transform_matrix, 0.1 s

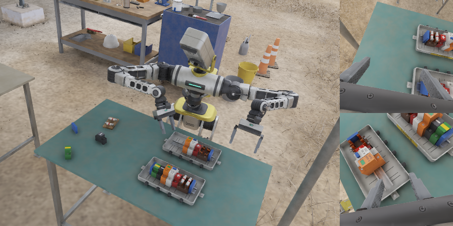R 391 -46 114, 31 48 -82, 84 -54 0, 55. L 431 338 186, 64 -9 -77, -14 -99 0, 110. Base. Camera 1557 237 1067, -79 -20 -58, -32 94 12
right matrix: 0.447 0.839 0.310 0.391 0.686 -0.544 0.484 -0.046 0.575 -0.004 -0.818 0.114; gripper: 0.055
left matrix: 0.759 -0.137 0.636 0.431 -0.105 -0.991 -0.088 0.338 0.642 0.001 -0.766 0.186; gripper: 0.110
base: 0.000 0.000 0.000

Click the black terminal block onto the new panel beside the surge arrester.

right matrix: 0.550 0.744 0.379 0.407 0.612 -0.668 0.423 -0.093 0.568 0.000 -0.823 0.113
left matrix: 0.759 -0.136 0.636 0.431 -0.105 -0.991 -0.087 0.338 0.642 0.000 -0.767 0.186
